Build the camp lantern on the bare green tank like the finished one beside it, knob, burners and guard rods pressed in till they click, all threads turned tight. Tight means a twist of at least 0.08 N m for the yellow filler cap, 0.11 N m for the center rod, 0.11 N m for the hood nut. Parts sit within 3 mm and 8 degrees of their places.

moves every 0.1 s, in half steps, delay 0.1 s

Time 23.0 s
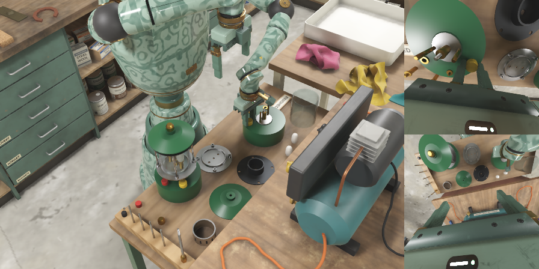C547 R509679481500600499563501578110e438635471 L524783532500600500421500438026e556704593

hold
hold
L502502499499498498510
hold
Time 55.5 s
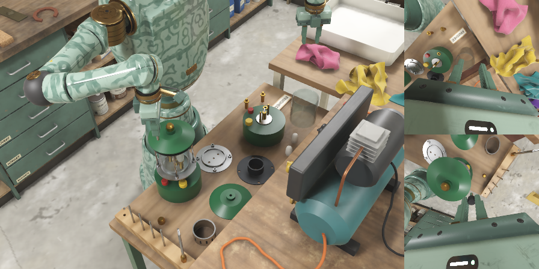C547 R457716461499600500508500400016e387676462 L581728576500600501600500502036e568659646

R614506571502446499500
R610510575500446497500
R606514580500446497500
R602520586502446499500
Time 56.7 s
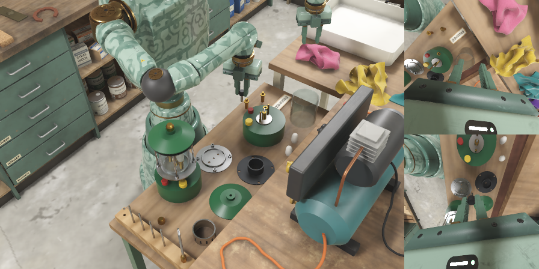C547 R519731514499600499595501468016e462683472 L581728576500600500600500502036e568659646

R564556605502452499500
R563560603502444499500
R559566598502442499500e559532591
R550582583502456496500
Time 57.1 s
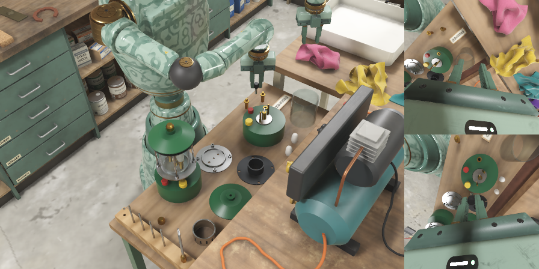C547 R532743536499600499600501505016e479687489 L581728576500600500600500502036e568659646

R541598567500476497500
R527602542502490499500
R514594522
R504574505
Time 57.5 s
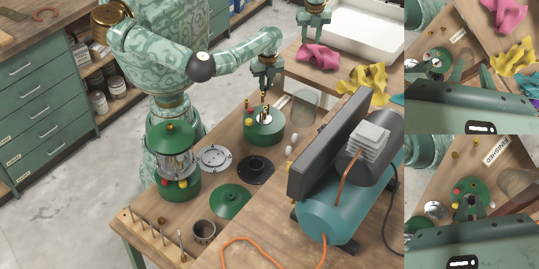C547 R541764551499600500596501528016e486700508 L581728576500600500600500502036e568659646

R500550497
R499524496
R499508498
hold
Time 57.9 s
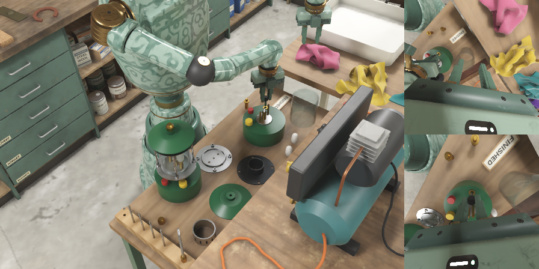C547 R542773551499600500596500527016e485703509 L581728576500600500600500502036e568659646

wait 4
R500500500
R500502500
R500506500
R499508498
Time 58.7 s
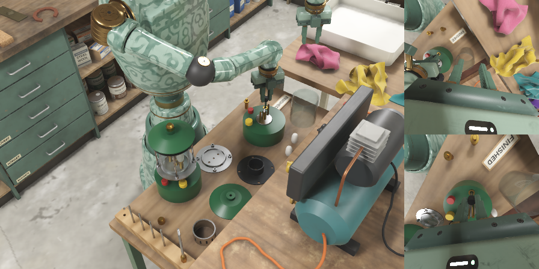C547 R542773551499600500596500527016e485703510 L581728576500600500600500502036e568659646

R500510500
R498510501
R498510501
R499512498
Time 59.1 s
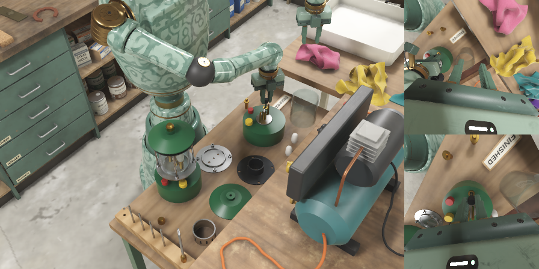C547 R542775551499600500596500527016e485704510 L581728576500600500600500502036e568659646

R500512500
R498510501
R498510501
R500510500e495514504
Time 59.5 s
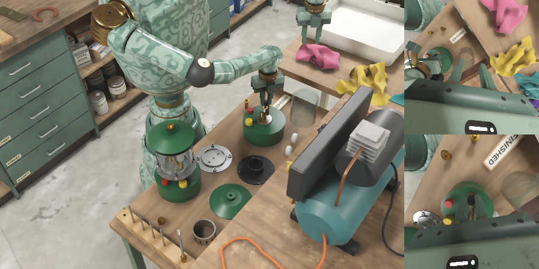C547 R542778551499600500596501527016e484706511 L581728576500600500600500502036e568659646

R500510500e496514505
R498512501e496510505
R500512500499500498500
R500510500
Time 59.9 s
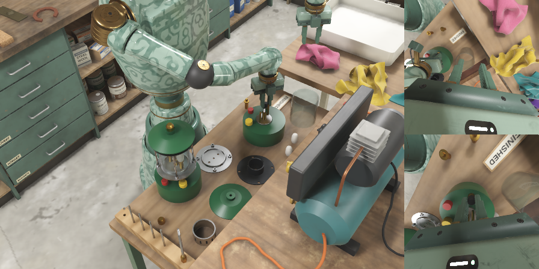C547 R542781551499600500596500527016e484708512 L581728576500600500600500502036e568659646

R497510500
hold
hold
R500500500
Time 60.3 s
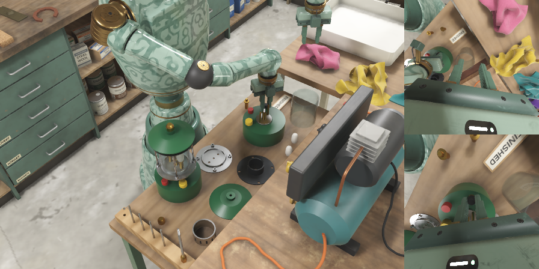C547 R542782551500600500596500527016e484709513 L581728576500600500600500502036e568659646

hold
hold
hold
R498500501500500500512
hold
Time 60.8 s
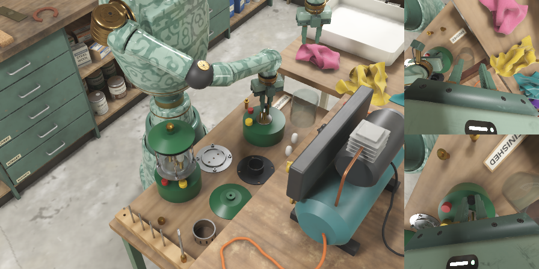C547 R542782551500600500596500527016e484709513 L581728576500600500600500502036e568659646

hold
R500498500
R500496500
R499478498
R499454498
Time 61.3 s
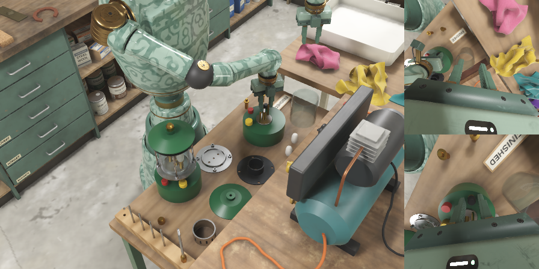C547 R542782551500600500596500527028e484709513 L581728576500600500600500502036e568659646

R496422495
R493396488
R480396460
R467414430501500502512e473454418
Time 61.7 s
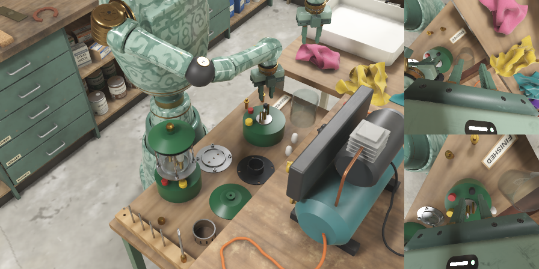C547 R541767550500600500596500527028e485700506 L581728576500600500600500502036e568659646

R455454404501502502500e453478408
R447490390500504500517e437494407
R445514384e429504413
R445524384498502501506e424506422
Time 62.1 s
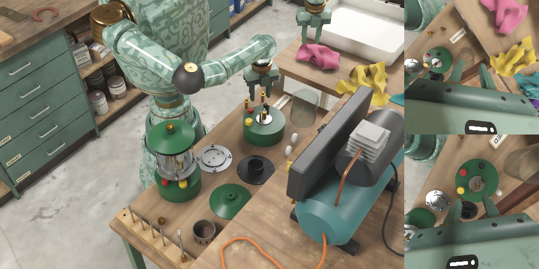C547 R533756532501600500597499526048e476694488 L581728576500600500600500502036e568659646

R445530384500502503500e421508432
R446528385500502503507
R444528387500502500500
R444528387500502500507
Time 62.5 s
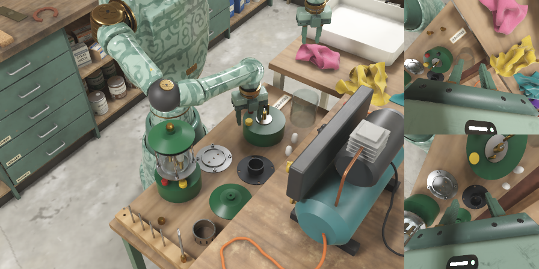C547 R522762508500600500597500525061e459696473 L581728576500600500600500502036e568659646

R446528385500504500500
R447528384498504501506
R447528387
R446528388500502500507
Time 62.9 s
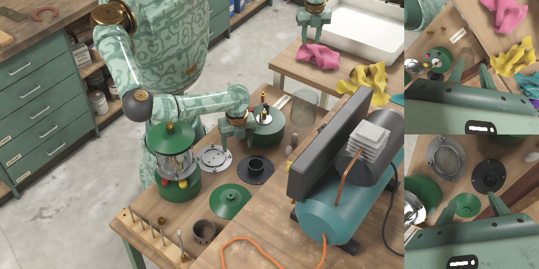C547 R510768484500600500597500523074e443695464 L581728576500600500600500502036e568659646

R446528388
R446526385499502498506e447508490
R447526387497502500500
R446528388498504501507
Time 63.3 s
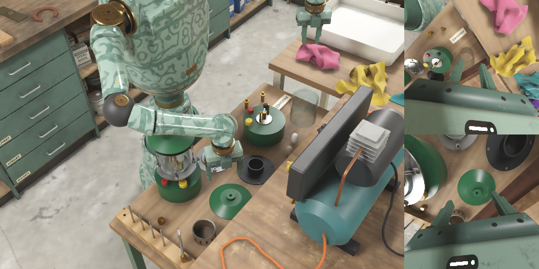C547 R499774460500600501598500522087e430696461 L581728576500600500600500502036e568659646

R447526387
R447526390499502498504
R457532407499502498500
R467538430
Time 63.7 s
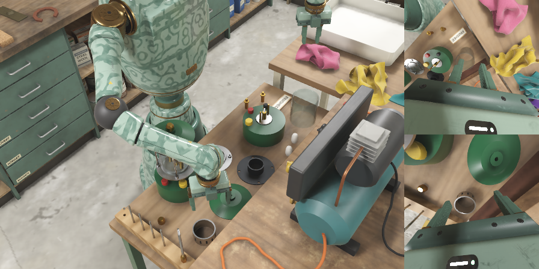C547 R488780436500600500598500520098e425697460 L581728576500600500600500502036e568659646

R483538460
R495534486
R501522502
hold
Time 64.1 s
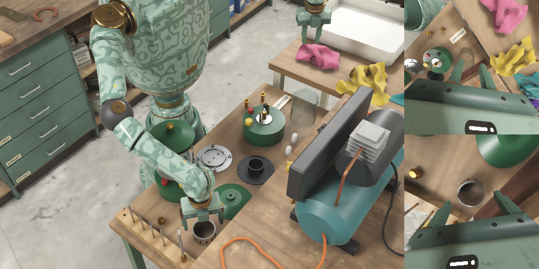C547 R483788426500600500598500519098e429702463 L581728576500600500600500502036e568659646

hold
hold
hold
R499516498
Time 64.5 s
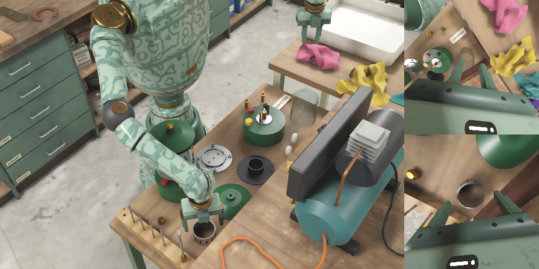C547 R483788426500600500598500519098e429702463 L581728576500600500600500502036e568659646

R499532498
R498538501
R500528500
R498516501
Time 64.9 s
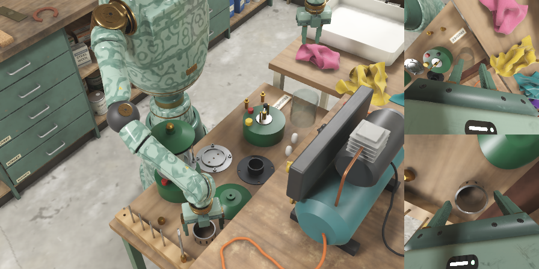C547 R483795426500600500598500519098e432705464 L581728576500600500600500502036e568659646

hold
hold
hold
R500500500500500500470
hold
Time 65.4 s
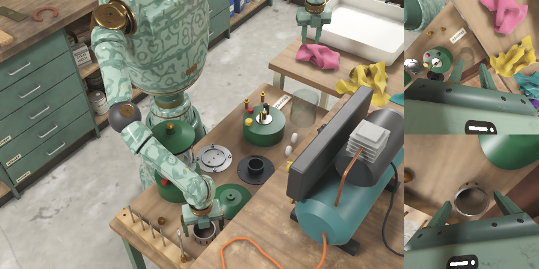C547 R483796426500600500598500519098e433706465 L581728576500600500600500502036e568659646

R500498500
hold
hold
R498498501500502500494
hold
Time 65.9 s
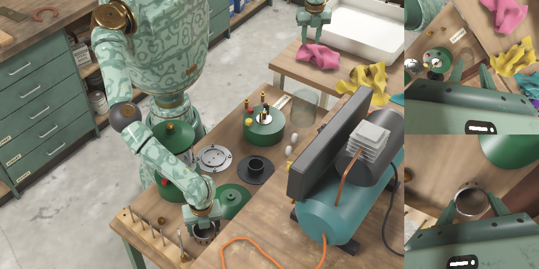C547 R483796426500600500598500519071e433706465 L581728576500600500600500502036e568659646

hold
hold
R502474503
R506450511
R520434540
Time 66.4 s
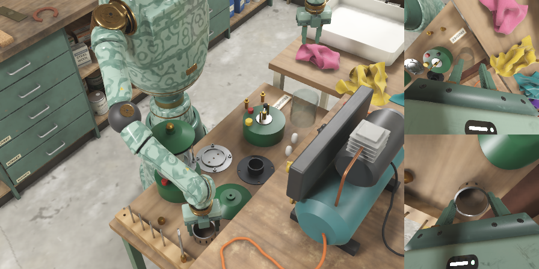C547 R483794426500600500598500518071e432705464 L581728576500600500600500502036e568659646

R537436572500498500500
R549446598
R556456611
R557462615
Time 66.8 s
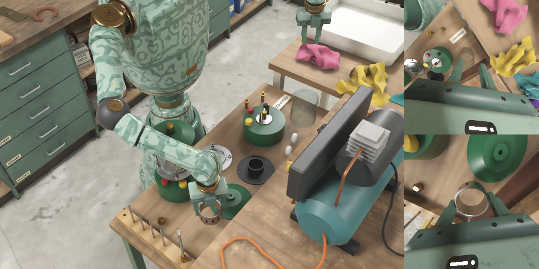C547 R490782439500600499598500519071e427698461 L581728576500600500600500502036e568659646

R557464615
R557464615
R559464614e550502513
R557464612
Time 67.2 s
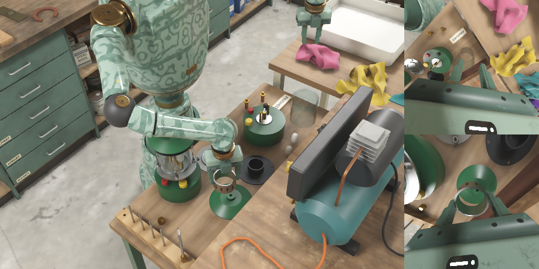C547 R502774463500600499598500519071e433696461 L581728576500600501600500502036e568659646

R556464613
R556464613
R557464612
R557464612
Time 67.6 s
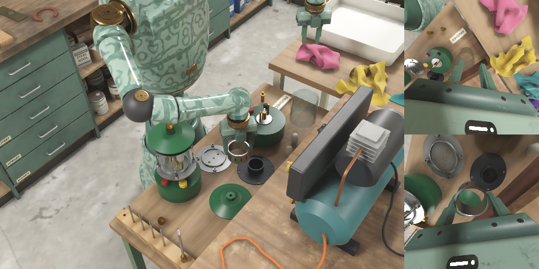C547 R514767487500600499598500519071e447696466 L581728576500600501600500502036e568659646

R556462613
R556464613e581496557
R557464612e582496566
R556464613e579492571
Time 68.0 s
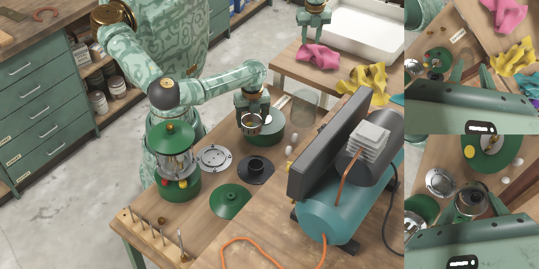C547 R526759510500600499598500519071e464694476 L581728576500600500600500502036e568659646

R554470607e571490574
R544498587e555504569
R529528561
R513542530
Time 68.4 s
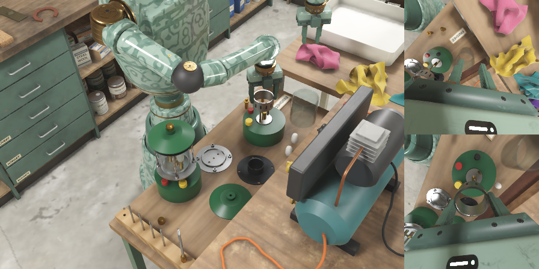C547 R538755532500600499598500519071e479693491 L581728576500600500600500502036e568659646

R504538509
R500522500500500500500
hold
hold
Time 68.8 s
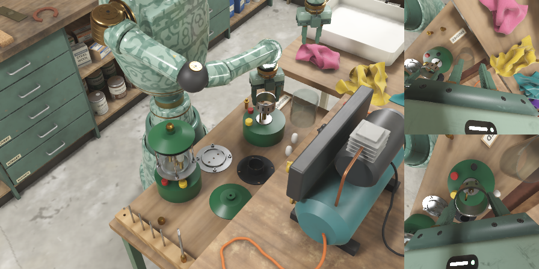C547 R540762536500600500598500519071e480697496 L581728576500600500600500502036e568659646

hold
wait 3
R497500500
R496504501
R497520502
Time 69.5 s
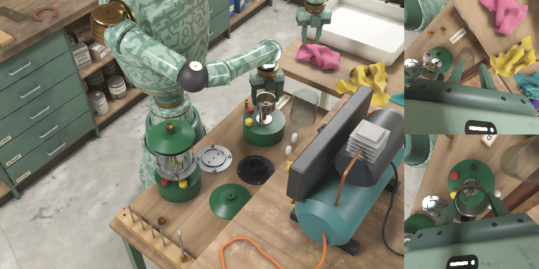C547 R539762536500600499598500519071e480697495 L581728576500600500600500502036e568659646

R498536501
R498548501
R500550500
R498540501
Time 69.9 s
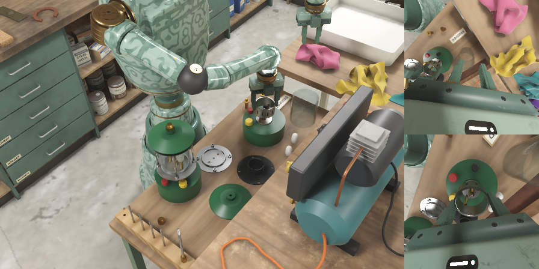C547 R539769536500600499598500519071e480701497 L581728576500600500600500502036e568659646

R500526500
R498518501
R499514498
R500512500
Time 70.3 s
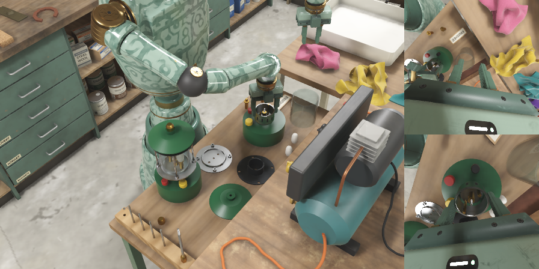C547 R539776536500600500598500519071e479705499 L581728576500600500600500502036e568659646

R500510500
R498506501
hold
hold
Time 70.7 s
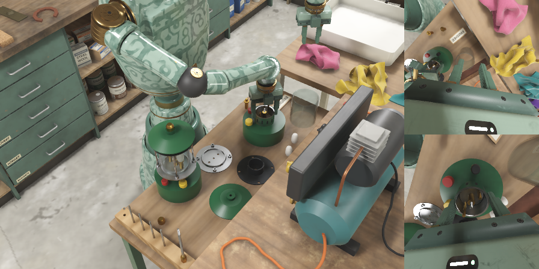C547 R539778536501600500598500519071e479706500 L581728576500600500600500502036e568659646

R498502501501500502514
hold
hold
hold
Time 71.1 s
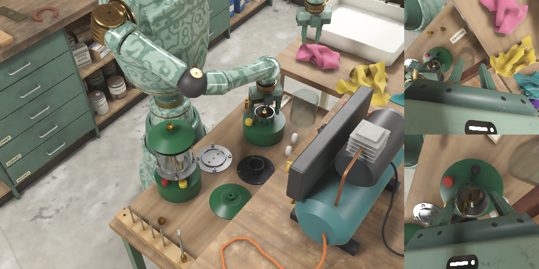C547 R539779536500600500598500519085e479706500 L581728576500600500600500502036e568659646

R499486498 L490502493500498500504
R499462498e500486490 L473512481500496500500
R497440482 L452524463500492500507
R491426454 L429534446500488500500
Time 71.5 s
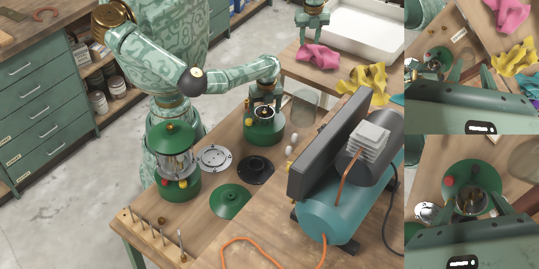C547 R539775536500600500598500519085e479705499 L579729574500600500600500503040e568659644

R485432421 L415542434500486500508
R479452396 L408546429500486500500
R471470382 L407546430498484501507
R465474378 L407546430498484501500
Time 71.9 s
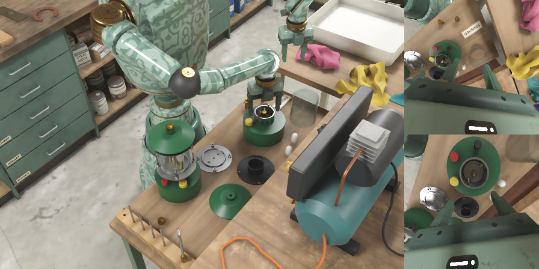C547 R536762521500600500598500519085e474696486 L563738561501600501599499512054e570659629

R458474381e436482435 L406546428498484501508
R450474385 L406546428498486501500
R443476388 L406546428497486500507
R438474391 L406544428499484498500
